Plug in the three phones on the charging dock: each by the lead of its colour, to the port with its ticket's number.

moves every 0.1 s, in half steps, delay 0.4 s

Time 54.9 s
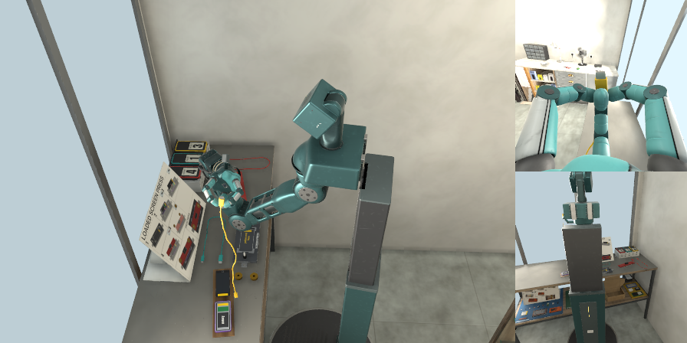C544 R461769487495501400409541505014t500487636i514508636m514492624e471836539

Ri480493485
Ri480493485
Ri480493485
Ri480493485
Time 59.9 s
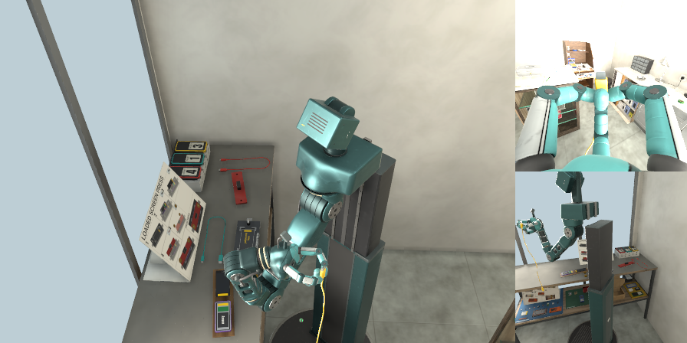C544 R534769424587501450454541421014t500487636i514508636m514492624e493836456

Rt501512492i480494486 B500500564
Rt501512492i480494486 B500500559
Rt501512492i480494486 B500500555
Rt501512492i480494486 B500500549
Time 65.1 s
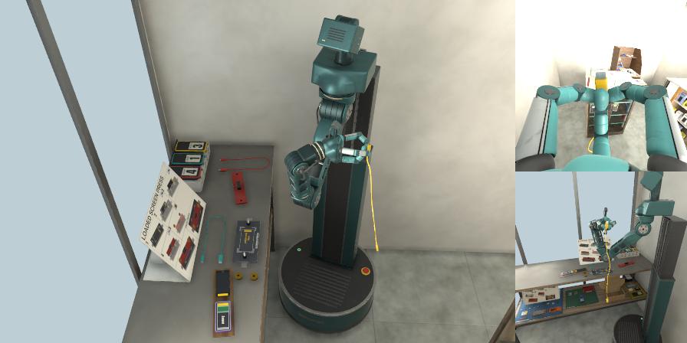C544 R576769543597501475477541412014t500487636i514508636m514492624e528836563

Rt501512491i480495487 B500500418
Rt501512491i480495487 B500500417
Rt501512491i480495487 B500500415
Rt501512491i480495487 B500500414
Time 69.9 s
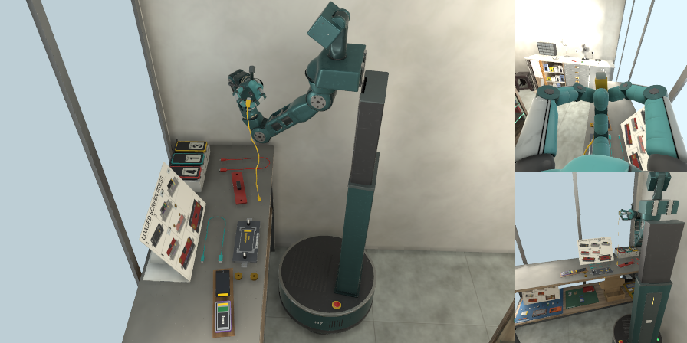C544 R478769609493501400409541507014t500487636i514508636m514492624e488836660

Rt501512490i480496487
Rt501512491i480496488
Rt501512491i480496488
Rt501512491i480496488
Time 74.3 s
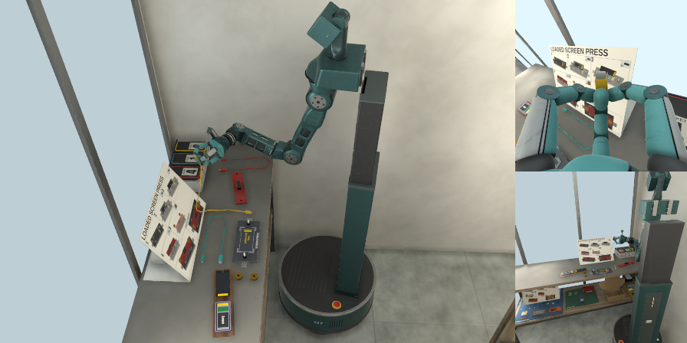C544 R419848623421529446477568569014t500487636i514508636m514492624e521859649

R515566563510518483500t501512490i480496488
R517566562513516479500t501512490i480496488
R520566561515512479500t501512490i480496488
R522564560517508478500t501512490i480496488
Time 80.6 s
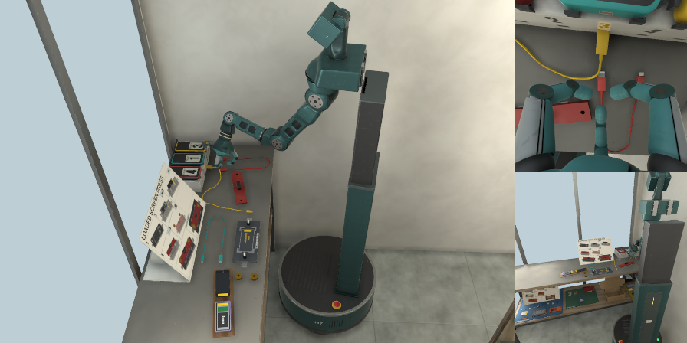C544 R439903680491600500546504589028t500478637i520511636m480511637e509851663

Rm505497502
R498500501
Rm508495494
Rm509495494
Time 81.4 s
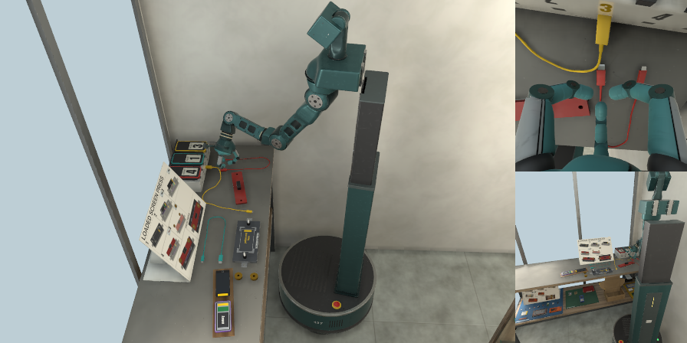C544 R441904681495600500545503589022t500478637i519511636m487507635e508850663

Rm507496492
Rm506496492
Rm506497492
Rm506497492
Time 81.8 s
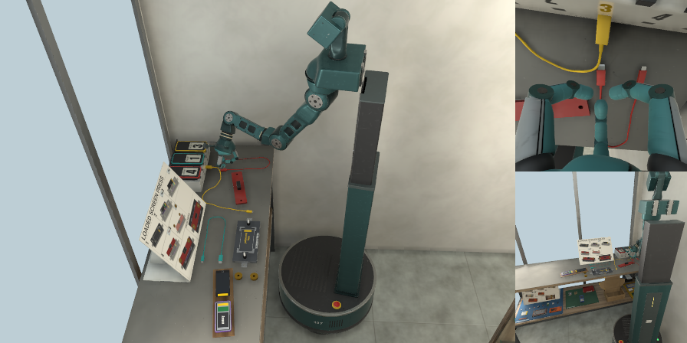C544 R441904681495600500545503589015t500478637i519511636m496502627e508850663

Rm505497492
R500502500m505497493
R502512499m505497494
R504522498500502500500m505497495
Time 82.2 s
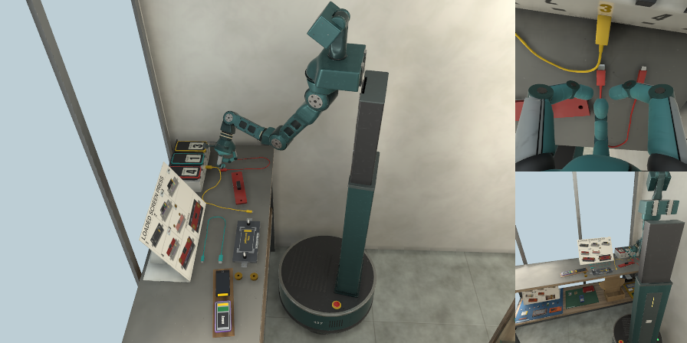C544 R441904681495600500545503589015t500478637i519511636m504498618e508850663

R506534500m504497495
R506540500500502500500m504498495
R506536498m504498495
R502528499m504498495
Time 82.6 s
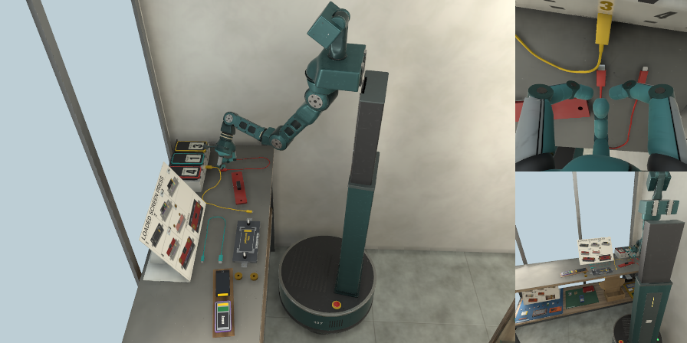C544 R441905681495600499545503589019t500478637i519511636m509495611e508850663

R500520500m504498495
R500510500m503498495
R500504500
hold
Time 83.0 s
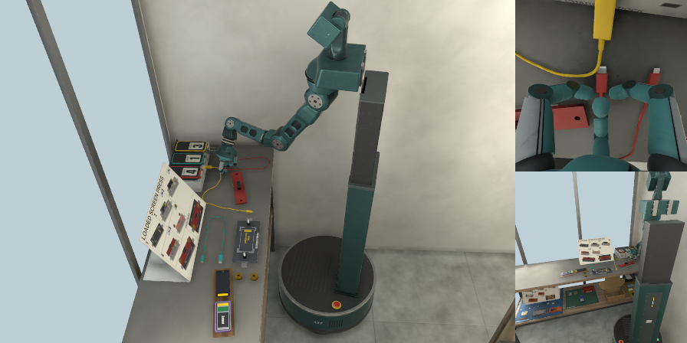C544 R442913680495600499546503589024t500478637i519511636m515492605e509851663

hold
R500504500t500507500i496498500m478513537
hold
R497504499t500507501
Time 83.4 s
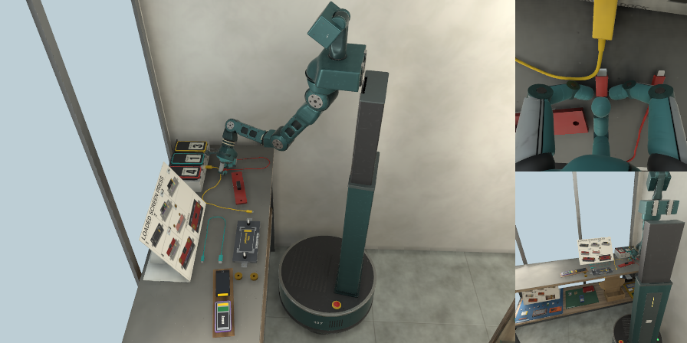C544 R442915680495600500546503589026t500479636i519511636m518490599e509851663

Rt500500501i500500501m491505510
Rt500504497i495497496m499501504
R498508501t500508494i489494492m504498500
R497508499t500511492i485492489m508496496
Rt500511492
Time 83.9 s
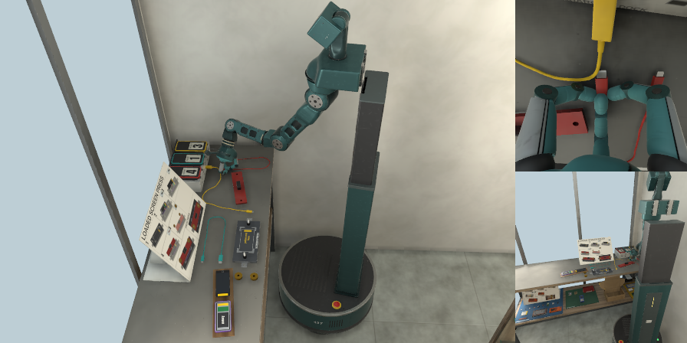C544 R441915680494600500546503589009t500485637i516509637m504498628e509851663

Rt500511493i486492490m504497499
hold
Rt500510494
hold
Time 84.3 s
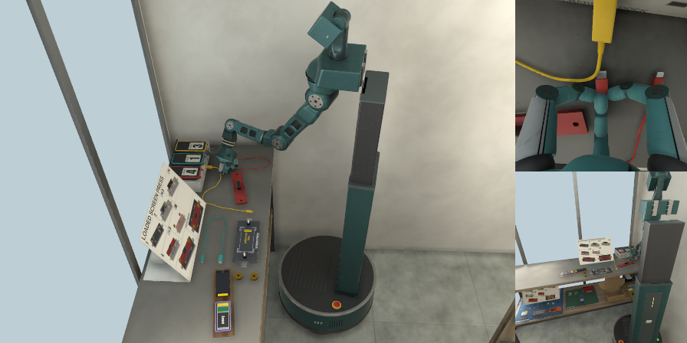C544 R441915680494600500546503589010t500486636i515509636m507496627e509851663

hold
R500502500
R500494500
R503484503
R512472514
R521466526
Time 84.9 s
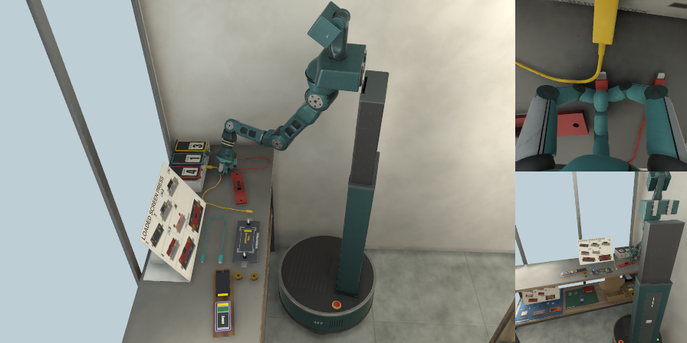C544 R441915680495600500546503589012t500487635i515508635m511494625e509851663

R517476521
hold
hold
hold
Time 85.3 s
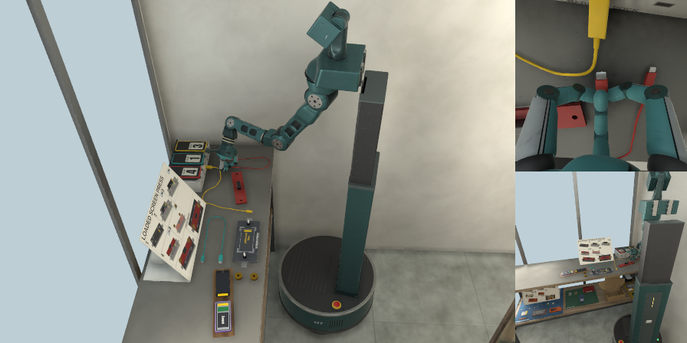C544 R443911682495600500546503589012t500487635i515509635m511494626e510851663

hold
R495494504500502504500t500512492i484491488m502499498
R489490509500504511500t500515489i479488483m506497494
R480494515499506520500t500516488i479488482m506496493
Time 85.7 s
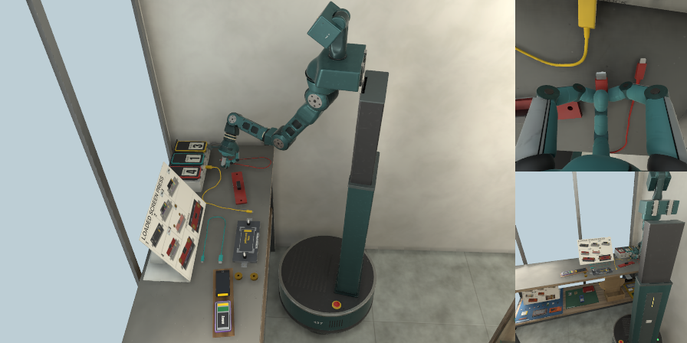C544 R444909684495600499546503589012t500487635i515509635m511494626e511851664

R472500520500508526500i478488482m505497495
R467504524501510528500m502499499
R469506525501510528500m500500502
R479510522500508522500
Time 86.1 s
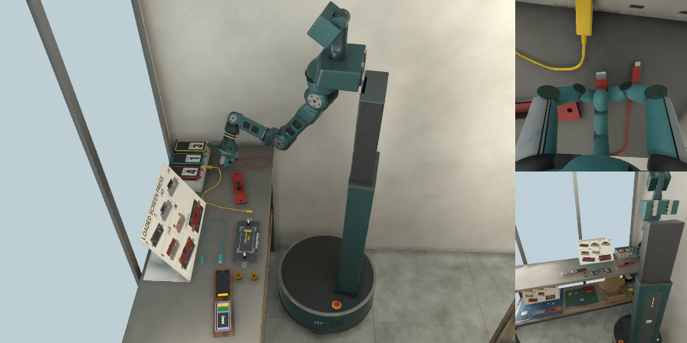C544 R442908685489599500548505588014t500487635i515508635m514492623e511851664

R488512513502504514500
R494508507m500500499
R499504503501502502500
R500500500
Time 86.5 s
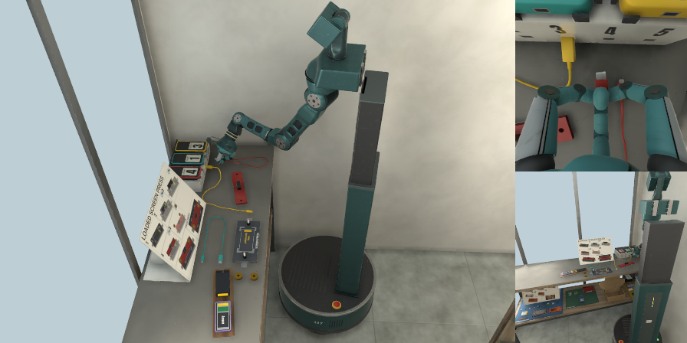C544 R435909691470595501551515584016t500488635i515509635m517490621e514852665

hold
hold
hold
hold
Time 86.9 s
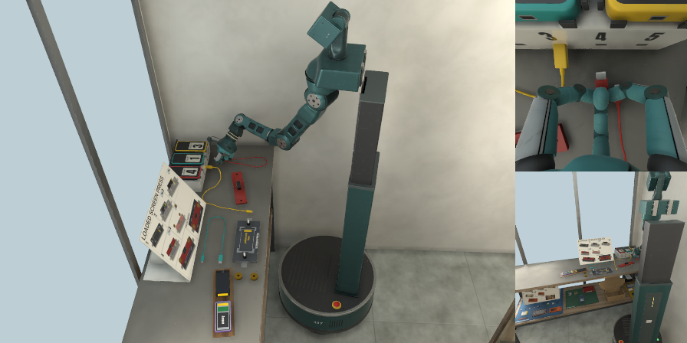C544 R434910692466594502552517583016t500488635i515509635m517490620e515853666

R491500499499500492500
R483500500498502484500
R475500502497502477500
R470502501498504475500
R470500501498504475500
R476500499498502479500
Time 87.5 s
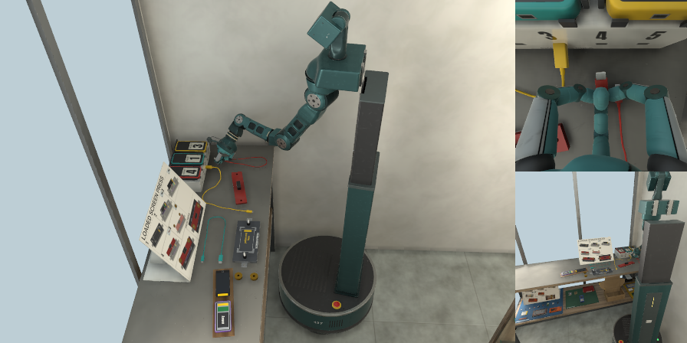C544 R434910692468595502553516583016t500488635i515509635m517490620e514852666

R483498500
R487498501
R491498499500500506500
R489496500501500513500
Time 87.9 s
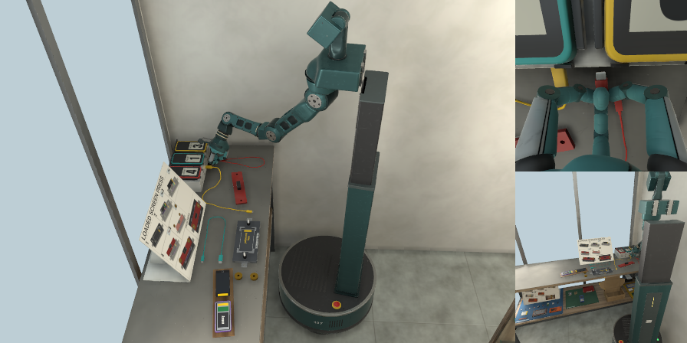C544 R428911692485599501557508582016t500488635i515509635m517490620e501843671

R487496499502500514500
R485492500502500514500
R482490499501500513500
R480490499502500510500
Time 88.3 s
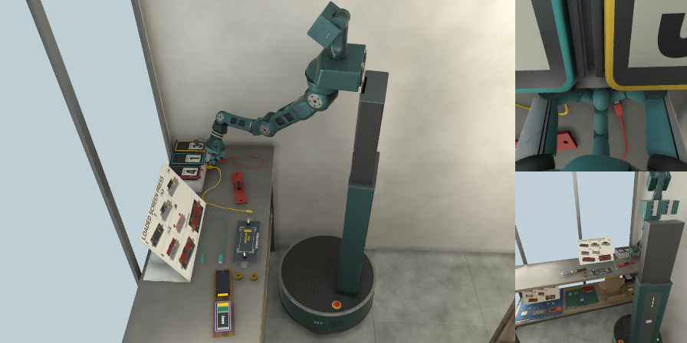C544 R426911692490599500558506582016t500488635i515509635m517490620e496839672

R478490498501500508500t500515489i477488481m500500501
R476488499i477488481
R476486499500500506500i477488481
R474486500
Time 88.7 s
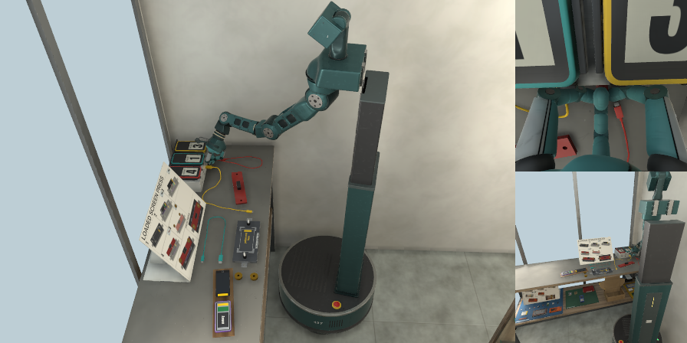C544 R425910692481598501557511581016t500488635i515509635m517490620e500842671

R474486500502500506500
hold
hold
R478488500t500512492i483490487
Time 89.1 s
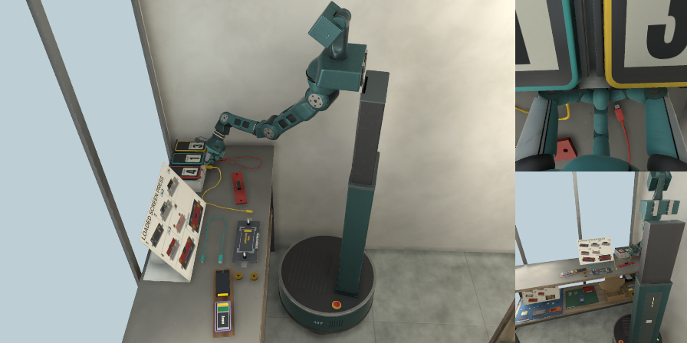C544 R424910692478598500557512581016t500488635i515509635m517490621e500842671

R480490499t500504497i493496496
R487494499501500502500t500499500i499500500
R493496499500500500500t500499500i501500500m499501500
R497498499t500498500i501500500m498501501
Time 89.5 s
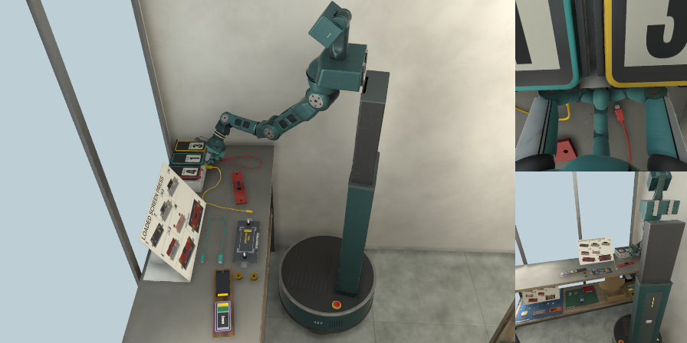C544 R423910692477597501557513581016t500488635i515509635m517490621e500842671

R502500499t500498499i501501499m497502501
Rt500494500i504502500m489506506
R504500498t500489501i508505499m476514511
R506494498t500488502i508505500m472516512
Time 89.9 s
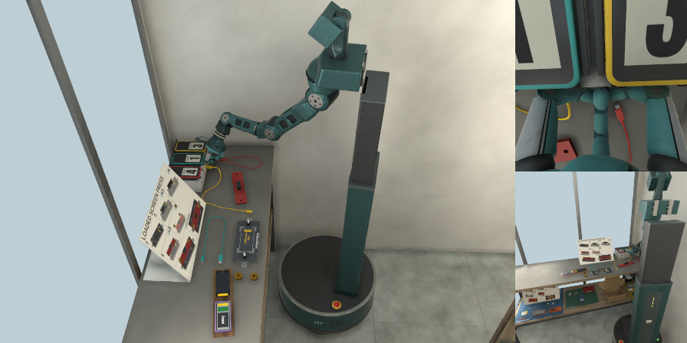C544 R423910692477597501557513581018t500487636i517510636m517490621e501843671

R508488499t500490501i504502500m470518511
R509478496503496503500t500499500i499499501m474515508
R511470491512490508500t500504499i496498500m479512505
R513468473526480522500t500506499i495497500m494503502
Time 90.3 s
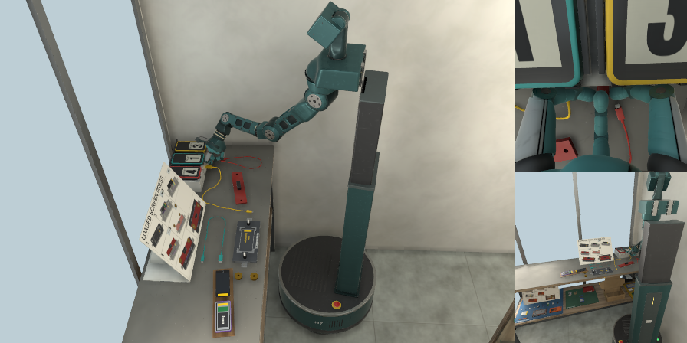C544 R424909692477597501557513581018t500481636i521512636m508495625e502844670

R513466453540468534500t500504500i495497500m504497500
R517462435552456542500m508495499
R517460424559448545500i498499500
R518464417563442543500
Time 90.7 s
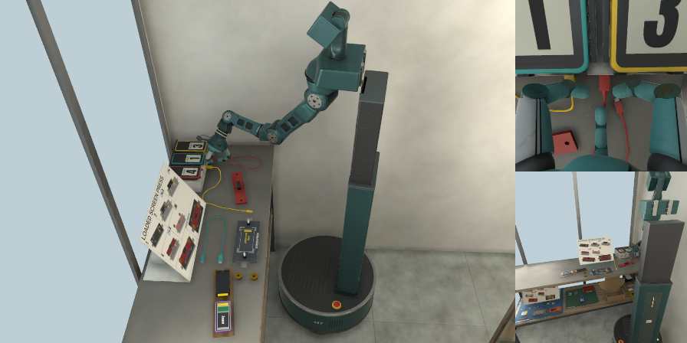C544 R426905691474596504554511583037t500475637i523513636m476514637e505847668

R517468415565438538500
R515472414564436535500
R514476412562434531500
R513480410562434531500
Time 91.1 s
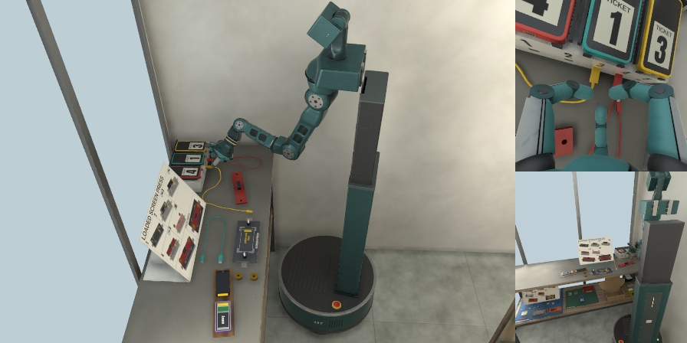C544 R428898681448583521530495595028t500479636i519511636m479512637e523859653

R513484410563432528500
R513486410563432528500
R514488412561430527500
R512490413561430527500
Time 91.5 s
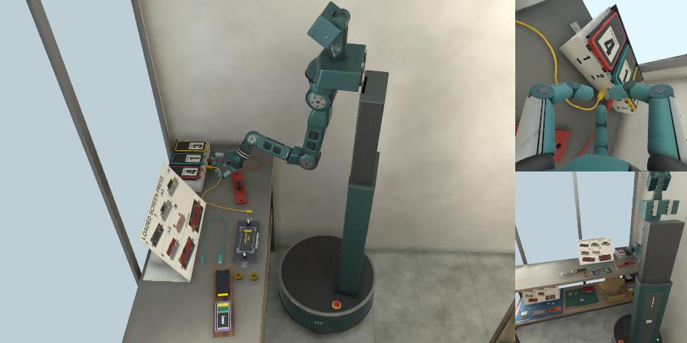C544 R431889660415549520490447584027t500479637i519511636m481511636e539863643

R510492414561430527500
R510496414561430529500
R510500414561430529500
R509502416561430529500
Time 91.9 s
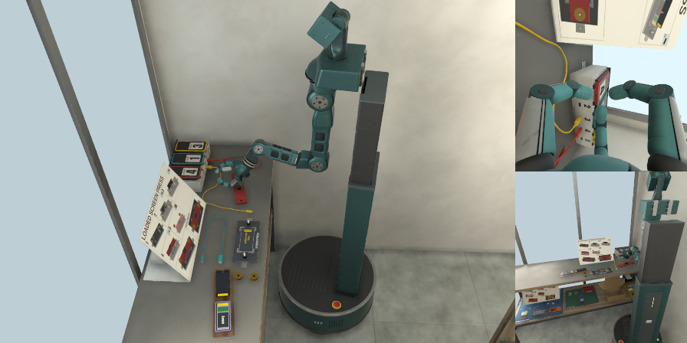C544 R434886640404526491472413540027t500479637i519511636m481511636e548863640

R510502418560430530500
R510504418560430530500
R508506419560430530500
R508510419558428530500
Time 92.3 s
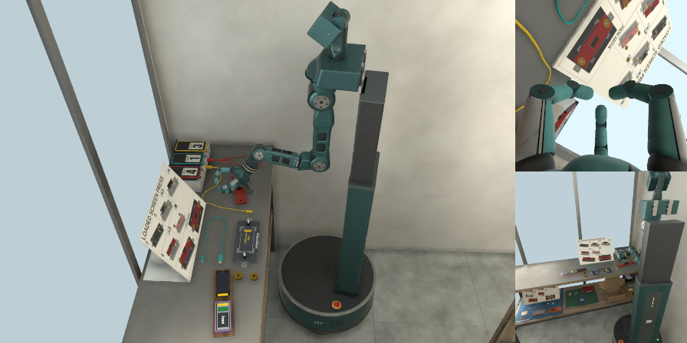C544 R436884620414520453486402484027t500479637i519511636m481511636e548863640

R509512421558428530500
R509512421559430532500
R507514422559430532500
R508516423556430531500
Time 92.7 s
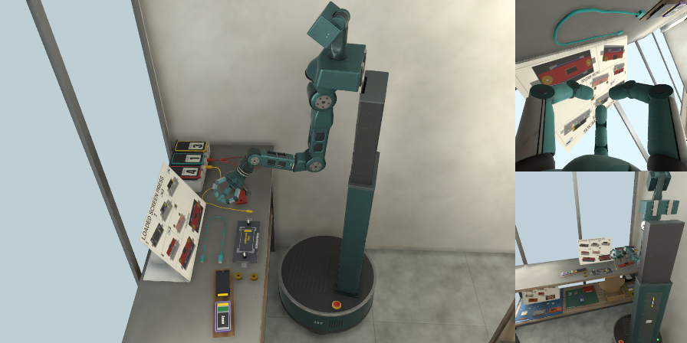C544 R439886602441532425526420446027t500479637i519511636m481511636e542863640

R510518423556428531500
R509520421558428530500
R509524421558430530500
R509528421557428529500
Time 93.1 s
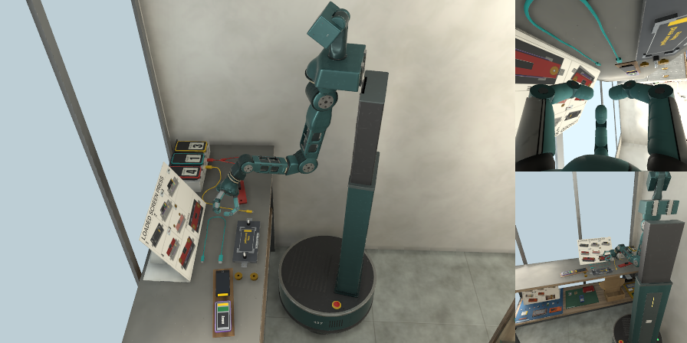C544 R441889587469553421566452443027t500479637i519511636m481511636e532862636

R509532421557428524500
R506532424557432518500
R507532432554438515500
R507524449541452511500
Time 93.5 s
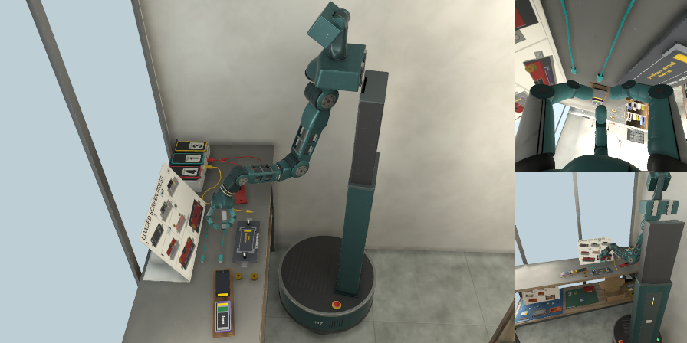C544 R444895568494582444598494481027t500479637i519511636m481511636e522858627

R507514469528468506500
R505504487514484503500
hold
hold
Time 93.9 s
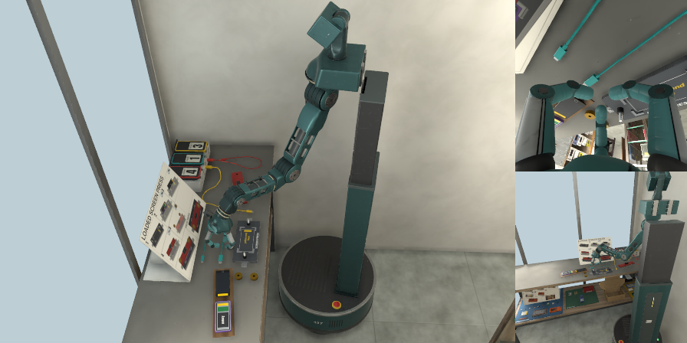C544 R446902553501598482594505532027t500479637i519511636m481511636e512850611

hold
Ri495497501
hold
Ri492495494
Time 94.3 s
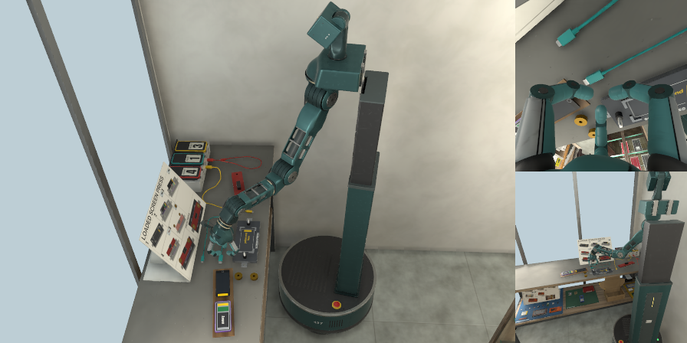C544 R447904549499600496588503547027t500479637i519511636m481511636e510846605

Ri492495494
Ri492495494
Ri493496493
Ri493496493
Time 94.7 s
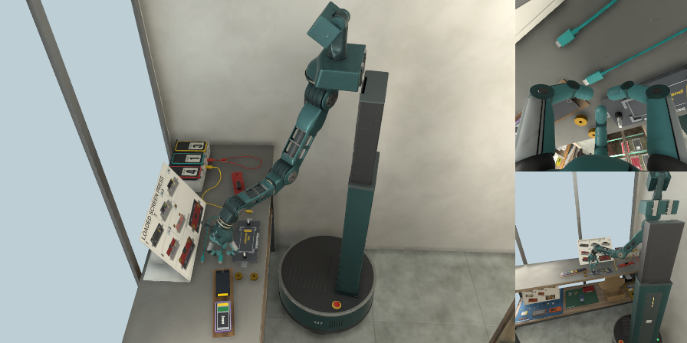C544 R447904549499600495588503547024t500479637i516509637m481511636e510847606

Ri493496493
Ri493496492
Ri494496492
Ri494497492
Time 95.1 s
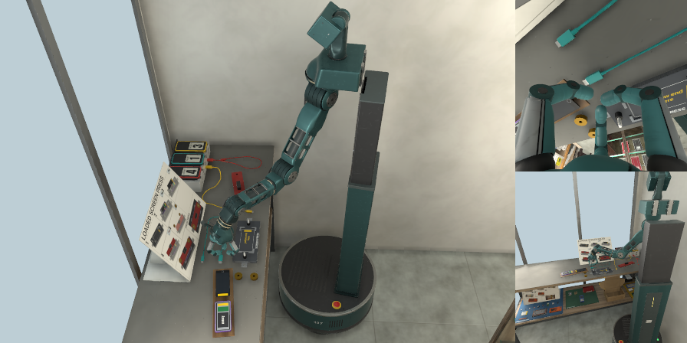C544 R447904549499600495588503547017t500479637i507504630m481511636e510847606

Ri495497492
R498502501i495497494
R491510506i495497494
R485518510500498500500i495497495
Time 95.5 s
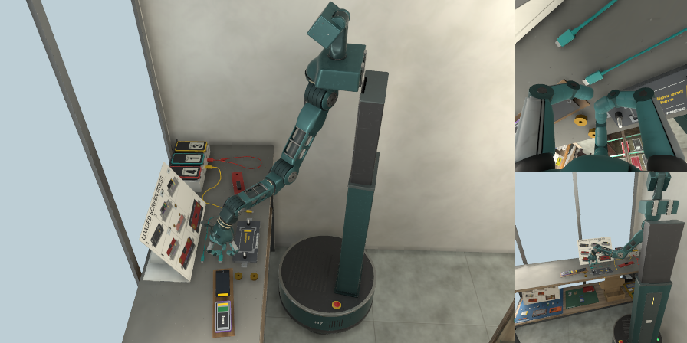C544 R447904549500600495588503547013t500479637i499499620m481511636e510847606

R480530515i495497495
R478538515i496497495
R485536510i496498495
R493530505i496498495
